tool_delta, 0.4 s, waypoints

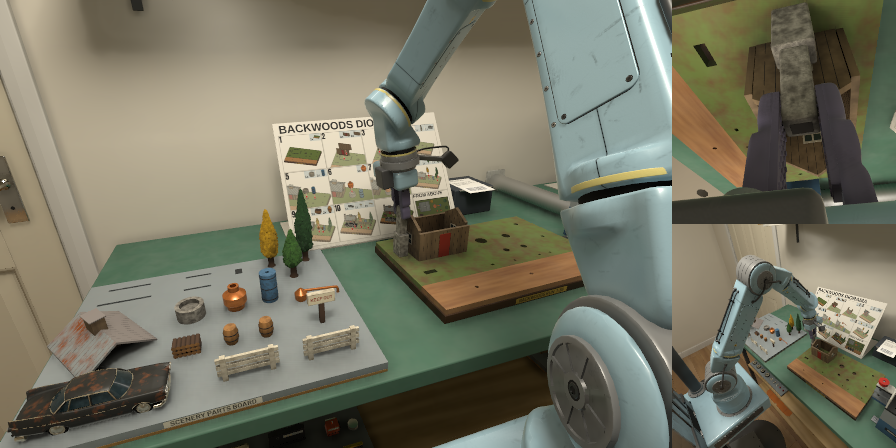R 121 247 638, 13 99 5, -32 0 95, 17. Base. Camera 370, -1 39 92, 100 3 0

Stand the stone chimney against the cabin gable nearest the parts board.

R500499502501500500510
